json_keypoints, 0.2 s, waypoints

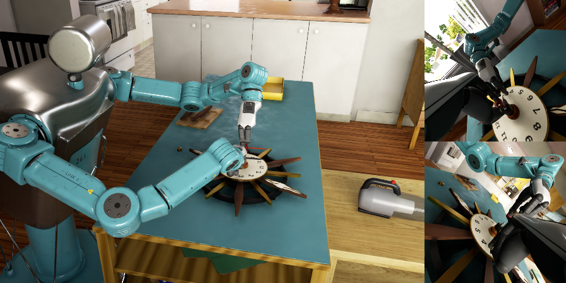R 657 56 56, 7 32 -95, 17 93 32, 0, tips 21 44 80, 17 49 125, 6 44 74. L 667 119 121, 0 1 -100, -7 100 1, 4, tips 15 -33 124, 16 -60 125, 7 -44 63. Base. Camera 772 -872 655, -18 87 -47, 98 21 1
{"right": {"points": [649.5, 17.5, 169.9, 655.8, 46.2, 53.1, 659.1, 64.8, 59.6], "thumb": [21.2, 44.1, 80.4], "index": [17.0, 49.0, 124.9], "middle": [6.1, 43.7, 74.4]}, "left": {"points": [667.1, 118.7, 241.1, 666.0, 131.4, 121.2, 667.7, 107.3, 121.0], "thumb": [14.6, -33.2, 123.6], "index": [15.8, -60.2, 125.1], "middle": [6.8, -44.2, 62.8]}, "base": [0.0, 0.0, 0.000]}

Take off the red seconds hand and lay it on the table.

{"right": {"points": [650.8, 20.1, 156.7, 655.4, 46.8, 39.4, 659.0, 65.5, 45.5], "thumb": [21.8, 44.7, 81.0], "index": [16.1, 53.3, 125.6], "middle": [5.3, 43.0, 73.9]}, "left": {"points": [662.4, 125.3, 250.1, 660.9, 135.3, 130.1, 662.1, 115.4, 130.1], "thumb": [18.6, -54.2, 115.6], "index": [19.8, -37.3, 116.1], "middle": [6.8, -44.2, 62.6]}, "base": [0.2, -0.3, 0.000]}
